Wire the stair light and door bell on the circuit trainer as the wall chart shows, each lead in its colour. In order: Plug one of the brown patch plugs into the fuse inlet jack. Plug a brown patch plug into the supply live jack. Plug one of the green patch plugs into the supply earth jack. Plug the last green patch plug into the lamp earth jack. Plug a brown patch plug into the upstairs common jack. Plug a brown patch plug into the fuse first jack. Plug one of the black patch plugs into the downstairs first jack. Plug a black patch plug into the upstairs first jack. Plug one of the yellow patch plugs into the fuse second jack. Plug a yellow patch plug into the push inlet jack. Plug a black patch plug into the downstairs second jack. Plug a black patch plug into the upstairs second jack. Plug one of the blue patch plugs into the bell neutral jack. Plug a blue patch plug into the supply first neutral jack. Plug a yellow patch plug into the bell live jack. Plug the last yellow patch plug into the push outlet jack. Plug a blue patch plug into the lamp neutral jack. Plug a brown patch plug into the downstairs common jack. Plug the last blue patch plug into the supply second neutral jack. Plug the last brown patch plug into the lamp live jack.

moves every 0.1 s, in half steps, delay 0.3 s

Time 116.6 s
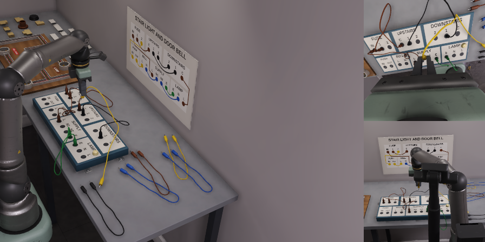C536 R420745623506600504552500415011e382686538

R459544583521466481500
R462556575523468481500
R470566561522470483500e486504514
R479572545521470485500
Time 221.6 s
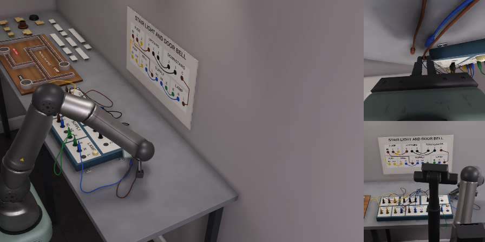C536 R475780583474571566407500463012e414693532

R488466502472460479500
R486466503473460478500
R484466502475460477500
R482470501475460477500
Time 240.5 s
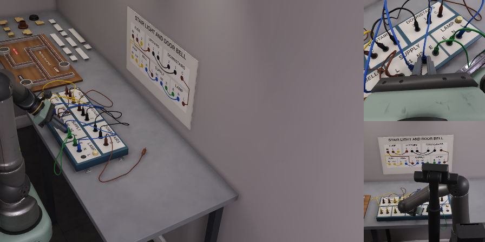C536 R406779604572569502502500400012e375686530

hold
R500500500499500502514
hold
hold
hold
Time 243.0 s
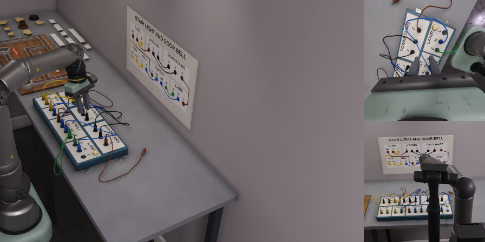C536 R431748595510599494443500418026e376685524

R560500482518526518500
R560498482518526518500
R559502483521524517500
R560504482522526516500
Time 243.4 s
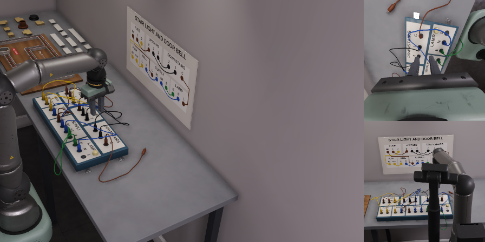C536 R443747592494600506428500430026e382685526

R560506480522526514500
R560510482525526513500
R560516482527528513500
R562522481527528513500
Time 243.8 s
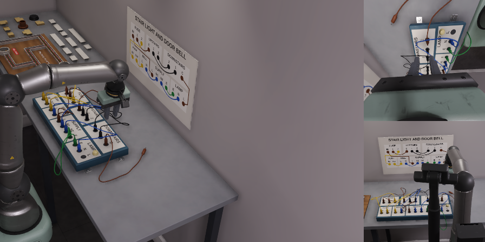C536 R458748587484595526415500448026e389686529

R560528480528528512500
R557536483529530508500
R550546484530530506500
R545554486532530507500
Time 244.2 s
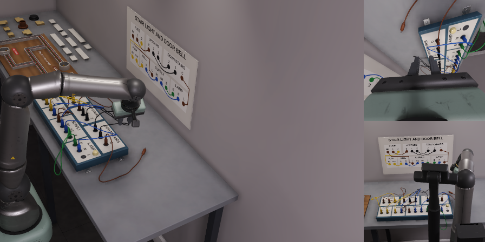C536 R470752583482587546406500465026e396687530

R537562489533530505500
R527566492533532503500
R518564494530530502500
R510556496524524499500
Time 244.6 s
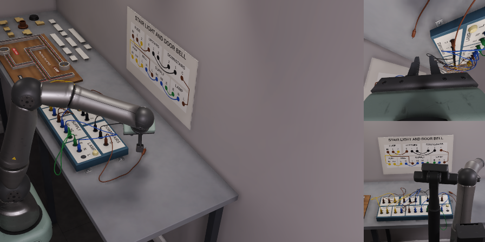C536 R482764580493570571401500490026e403689529

R505542498518518499500
R503526499512512498500
R500514500505506498500
hold
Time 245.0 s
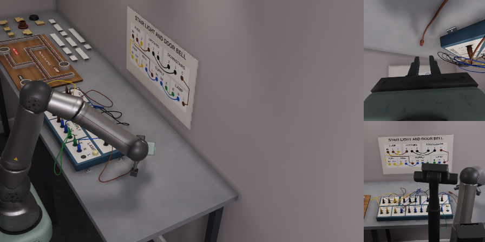C536 R485777579507555583400500509026e408690529

hold
hold
R501506507500504500500
R503512519500506500500
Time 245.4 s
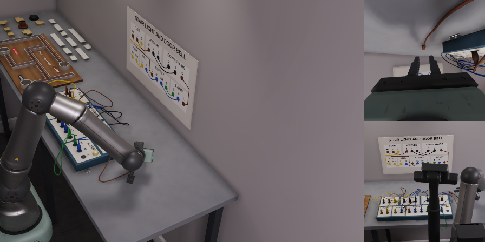C536 R485778579510553584401500512026e409690529

R504522536500510500500
R509532547499516502500
R506536537499514502500
R504532521500508500500
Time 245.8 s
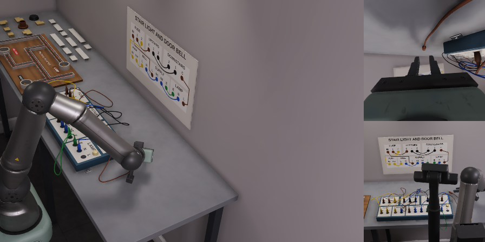C536 R486780582513553584401500515026e409691530

R501522507
R501512503
hold
R500500500
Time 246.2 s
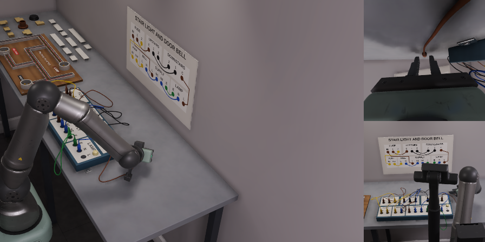C536 R487788588519553582403499523026e412692532

R500498500500500500475
R500500500
hold
hold
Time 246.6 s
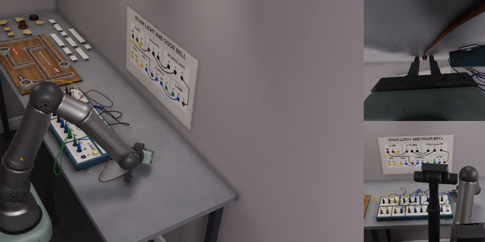C536 R487788589519553582403500523026e413692532

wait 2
Re498500510
Re497500518
Re496502520
Re495502522
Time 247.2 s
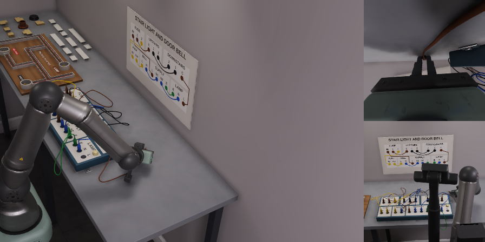C536 R487788589519553582403500523012e412692533

Re495502522
R500498500e494500519
R500486500496496500500e488496508
R499470502491492501500
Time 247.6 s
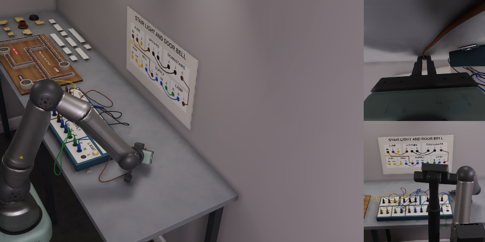C536 R487788588519553582403499523012e412693538

R497452501486484503500
R496438500479476504500
R492430499472472504500
R487424501470470500500
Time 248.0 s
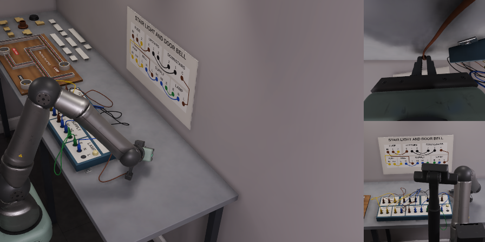C536 R486784589515557581402500519012e408691538

R480422500468470499500
R474424500468468498500
R466428503469468496500
R460434507467468495500
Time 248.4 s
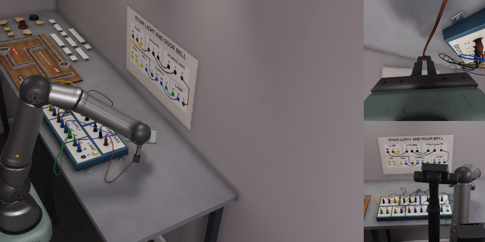C536 R484768589498573568400500497012e402689536

R452442510470470494500
R446452514473470493500
R439462516474470489500
R437472517474472489500
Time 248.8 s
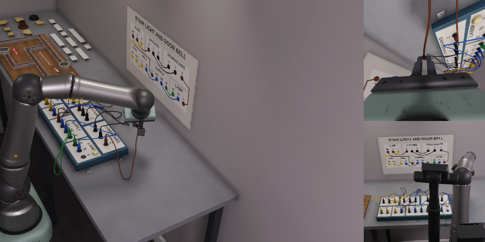C536 R476752590487588546404500473012e397688536

R436482514477474488500
R436490512477474488500
R433496509478474486500
R433500504480474485500
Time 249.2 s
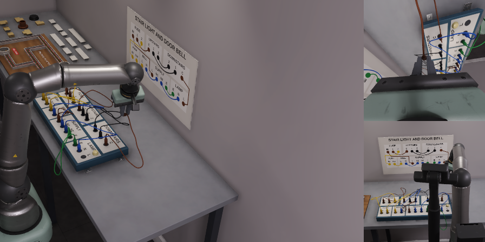C536 R463744593487596525412500453012e391687534

R436502493480476485500
R438506483480474485500
R443512472481474483500
R449518461482474482500
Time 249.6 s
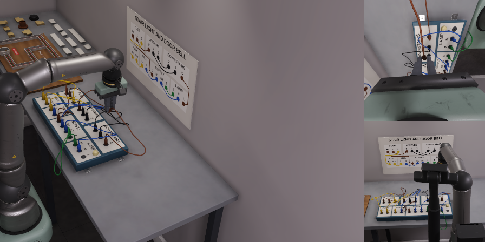C536 R447744594496600505424501435012e384686528

R458524454484474480500
R467528449484476480500
R477534447484476480500
R482540449487474479500
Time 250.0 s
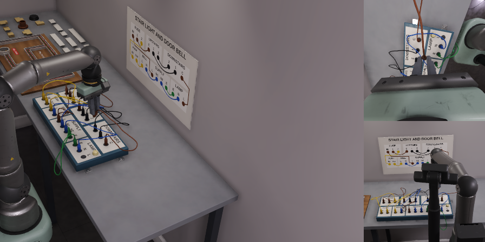C536 R435748586511599492439501421012e376685517

R485544453488474478500e480510444
R488548456488476478500
R493554465490476478500
R495556472491476479500
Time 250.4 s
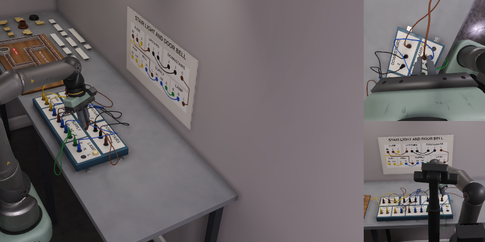C536 R431755576527595486453501412012e371687504

R498550484493480480500e499506476
R499540491495484485500
R500528496497490492500
R499516497500496496500
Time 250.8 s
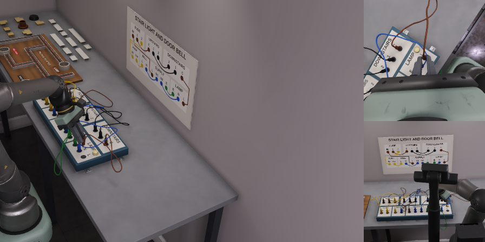C536 R430767569545588486470500405012e368689497

R500508500
hold
hold
hold
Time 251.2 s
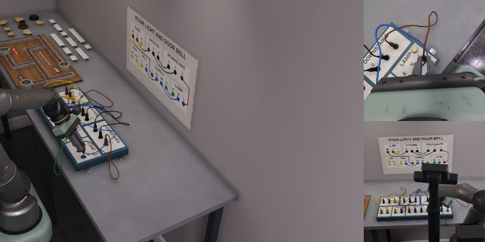C536 R430772568551585488476500403012e368689497

R499506502
R499510502
R499512502
R500514500
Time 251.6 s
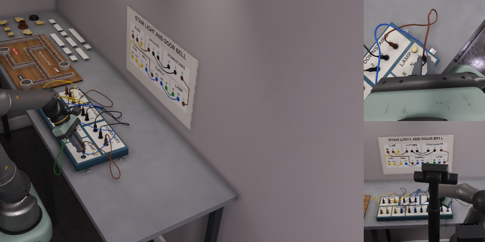C536 R430772568551585488476500403012e368689497

R500514500
R499512502
hold
hold
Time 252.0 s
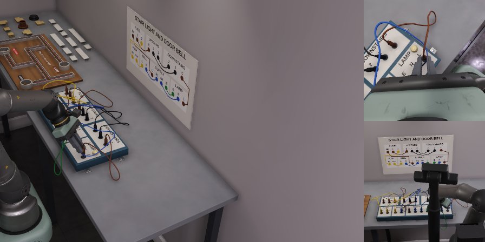C536 R429775568551585488476501403012e369689498

hold
R502510501
R502516501
R499524502
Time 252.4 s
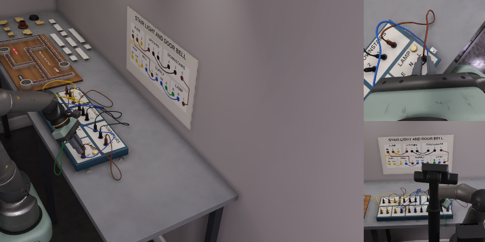C536 R429776568552585488476501403012e369689498

R499530502
R501530503
R502524501
R502516501
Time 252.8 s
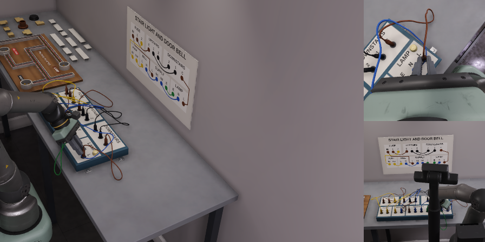C536 R429777568553584488476501403012e369688500

R500510500
R500508500
hold
hold
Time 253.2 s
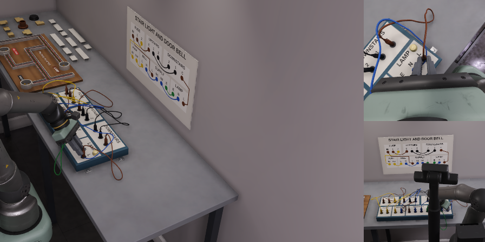C536 R429778568552584488476501403012e369689500

R500498500499500502500
R500484500
R500462500
R501440503e507506473
R499430502e521506465
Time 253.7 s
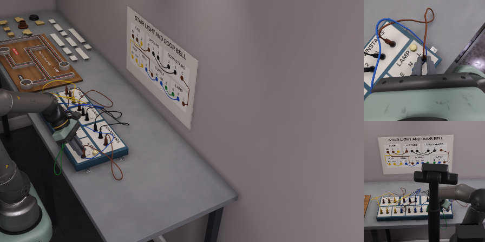C536 R429777568551585488477500403012e368689499

R500434500e519506469
R501434498e514506478
R501436498e510506482
R500450500e505504489
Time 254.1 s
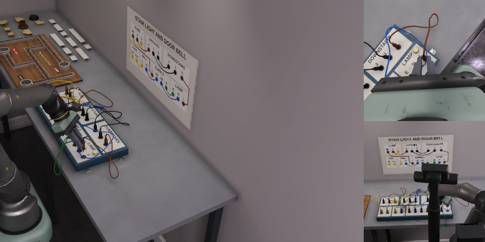C536 R429763568551585488477501403012e371690492

R500470500
R500486500
hold
hold
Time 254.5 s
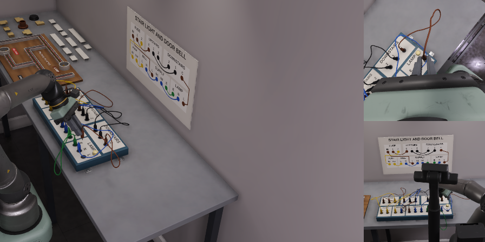C536 R429752568551585488477500403012e372691489

hold
hold
hold
R497512492
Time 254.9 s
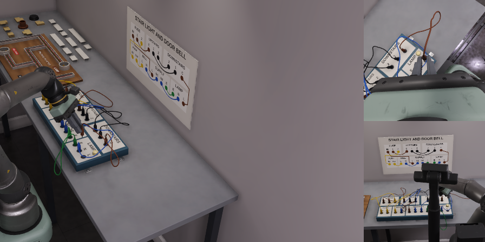C536 R429751568552585488477500403012e372691489

R489524485
R485536479e508510475
R484548476e509510473
R489550480e504506486
R493544491
